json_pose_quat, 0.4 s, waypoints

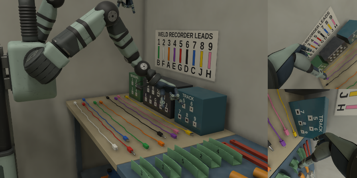R 572 -284 146, 0 -60 -80, 100 -1 0, 61, tips 13 -11 103, 13 89 104, 5 37 63, -8 33 56. L 522 85 547, 0 0 -100, -100 0 0, 61, tips 13 11 103, 13 -89 104, 5 -36 63, -9 -34 56. Base. Camera -28 -1122 466, 43 87 -24, 90 -44 0
{"right": {"position": [0.572, -0.284, 0.146], "rotation": [0.222, 0.674, 0.668, -0.223], "gripper": 0.061, "thumb": [0.013, -0.011, 0.103], "index": [0.013, 0.089, 0.104], "middle": [0.005, 0.037, 0.063], "ring": [-0.008, 0.033, 0.056]}, "left": {"position": [0.522, 0.085, 0.547], "rotation": [0.000, 0.707, -0.707, -0.001], "gripper": 0.061, "thumb": [0.013, 0.011, 0.103], "index": [0.013, -0.089, 0.104], "middle": [0.005, -0.036, 0.063], "ring": [-0.009, -0.034, 0.056]}, "base": [0.000, 0.000, 0.000]}

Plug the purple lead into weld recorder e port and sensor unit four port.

{"right": {"position": [0.567, -0.286, 0.142], "rotation": [0.234, 0.662, 0.671, -0.239], "thumb": [0.013, -0.010, 0.103], "index": [0.014, 0.089, 0.104], "middle": [0.005, 0.036, 0.063], "ring": [-0.009, 0.033, 0.055]}, "left": {"position": [0.522, 0.084, 0.547], "thumb": [0.013, 0.010, 0.103]}}
